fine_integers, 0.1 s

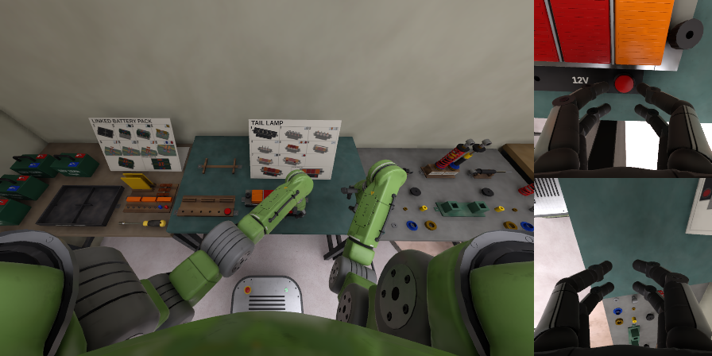R 433 -365 124, 14 -6 -99, 99 -5 14, 28, tips 18 -22 146, 18 21 146, -18 22 147, -18 -22 146. L 423 -108 39, 0 0 -100, 0 -100 0, 38, tips 18 26 146, 18 -27 147, -18 -26 147, -18 26 146. Base. Head 0 57. Camera 103 -2 818, 54 0 -84, 0 -100 0
43347,-36471,12439,21766,20615,843,2765,1806,-2215,14621,1842,2150,14647,-1842,2221,14658,-1842,-2207,14634,42273,-10773,3929,-31377,-15,72,3765,1811,2624,14613,1842,-2741,14651,-1842,-2605,14659,-1842,2636,14637,0,0,0,-9,9933

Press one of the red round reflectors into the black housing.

43349,-36462,12442,21762,20613,836,2782,1802,-2225,14619,1842,2167,14645,-1842,2145,14638,-1842,-2183,14626,42272,-10781,3923,-31375,-14,73,1583,1811,1489,14614,1842,-1503,14652,-1842,-1428,14660,-1842,1500,14638,-3,-6,0,3,9911
